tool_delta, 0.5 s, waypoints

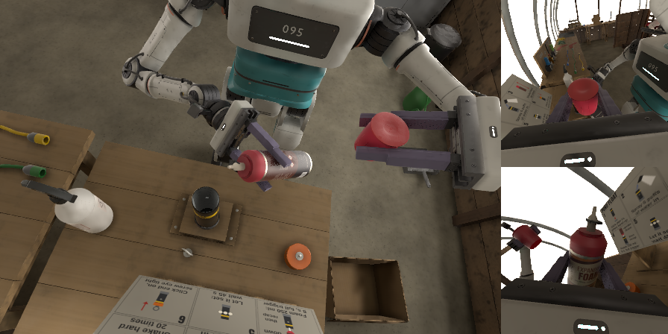R 115 506 214, 62 -9 -78, -39 83 -41, 65. L 229 340 217, -87 42 24, 27 0 96, 53. Base. Camera 845, 12 91 41, 99 -13 0

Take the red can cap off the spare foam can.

R526510481515512562490 L500500500500500500490 B500500500
